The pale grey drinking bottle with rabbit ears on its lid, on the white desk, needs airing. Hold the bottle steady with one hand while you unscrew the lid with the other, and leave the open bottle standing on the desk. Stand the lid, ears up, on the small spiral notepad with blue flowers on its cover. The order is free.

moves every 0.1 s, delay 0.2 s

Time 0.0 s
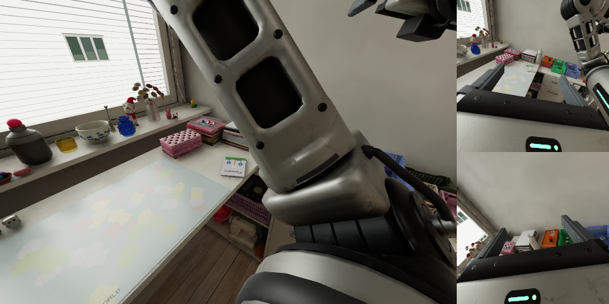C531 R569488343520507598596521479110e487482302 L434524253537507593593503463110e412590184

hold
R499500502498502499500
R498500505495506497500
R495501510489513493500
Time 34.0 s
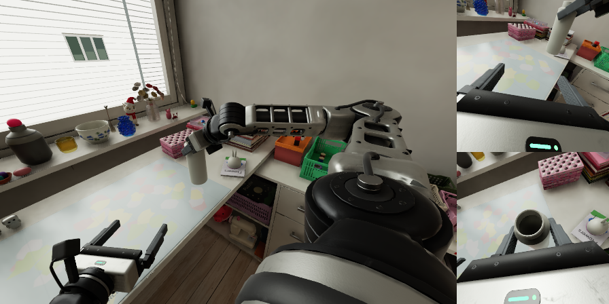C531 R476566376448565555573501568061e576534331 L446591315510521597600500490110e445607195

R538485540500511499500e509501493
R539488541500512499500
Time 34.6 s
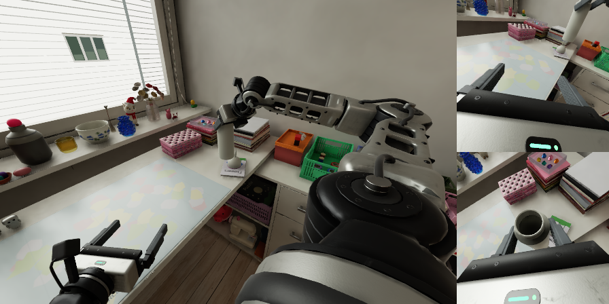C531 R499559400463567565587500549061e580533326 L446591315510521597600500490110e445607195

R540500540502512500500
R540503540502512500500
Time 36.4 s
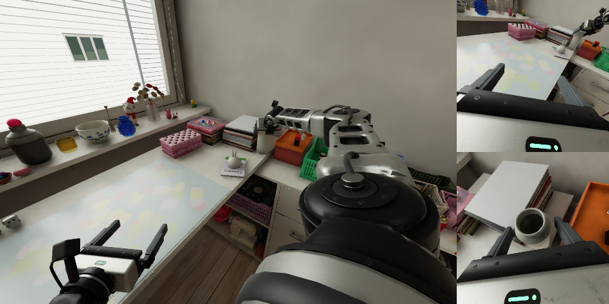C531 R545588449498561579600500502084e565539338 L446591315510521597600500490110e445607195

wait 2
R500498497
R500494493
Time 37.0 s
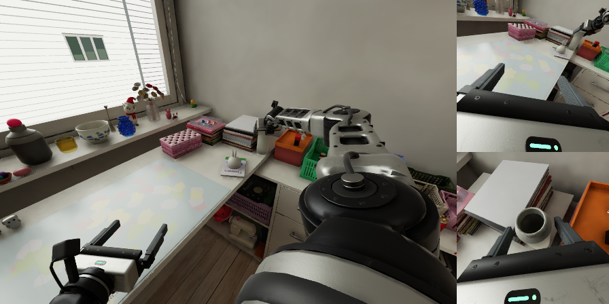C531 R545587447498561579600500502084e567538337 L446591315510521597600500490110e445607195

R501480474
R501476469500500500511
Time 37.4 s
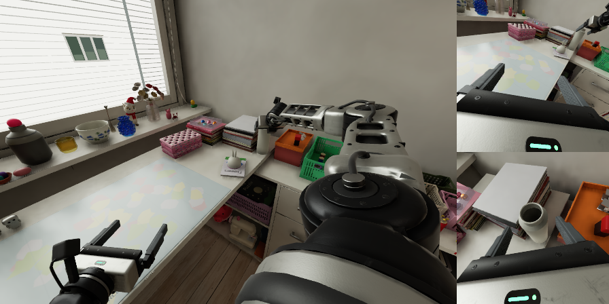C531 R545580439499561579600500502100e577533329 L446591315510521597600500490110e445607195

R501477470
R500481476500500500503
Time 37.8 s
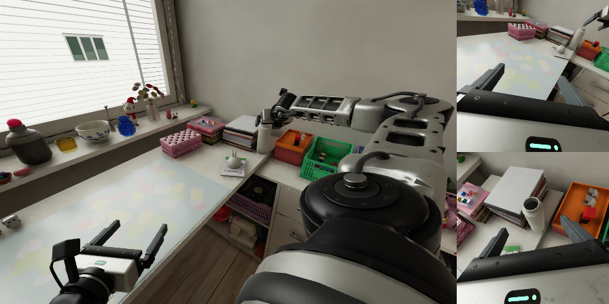C531 R545568424499561579600499502110e585528320 L446591315510521597600500490110e445607195

R500497496
hold
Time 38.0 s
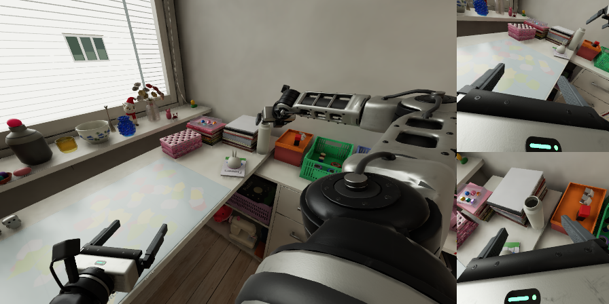C531 R545567422499561579600499502110e587527319 L446591315510521597600500490110e445607195

hold
hold
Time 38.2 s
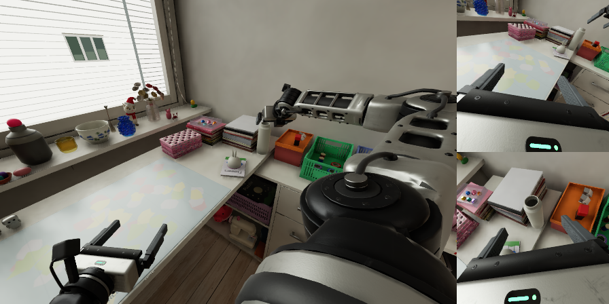C531 R545566421499561579600499502110e587527319 L446591315510521597600500490110e445607195

hold
hold
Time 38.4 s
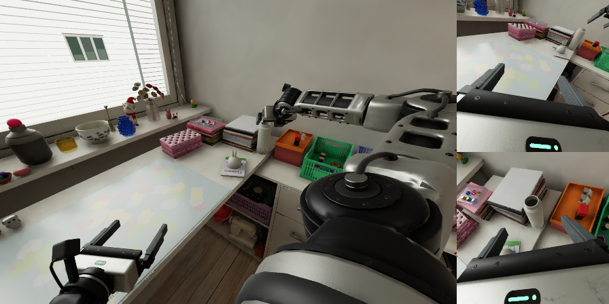C531 R545566421499561579600499502110e587527319 L446591315510521597600500490110e445607195

hold
hold
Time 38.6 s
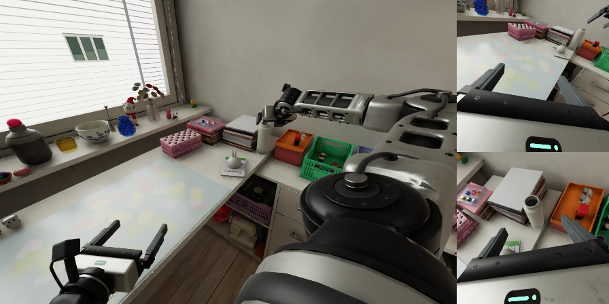C531 R545566421499561579600499502110e587527319 L446591315510521597600500490110e445607195

hold
hold
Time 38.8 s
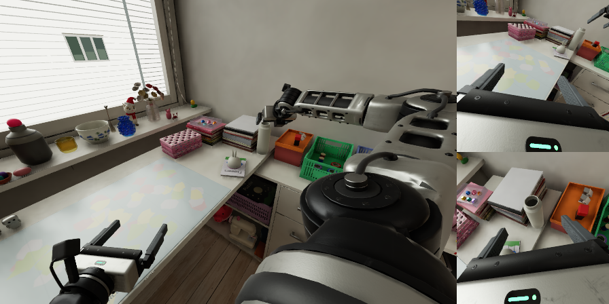C531 R545566421499561579600500502110e587527319 L446591315510521597600500490110e445607195

hold
hold
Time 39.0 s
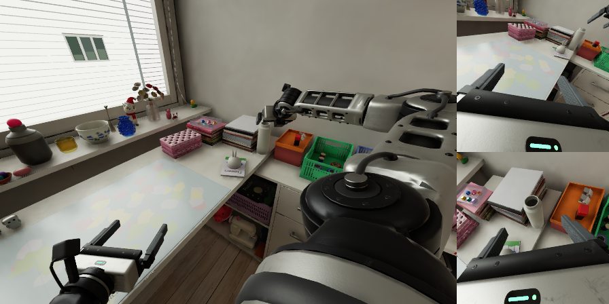C531 R545566421499561579600500502110e587527319 L446591315510521597600500490110e445607195

done
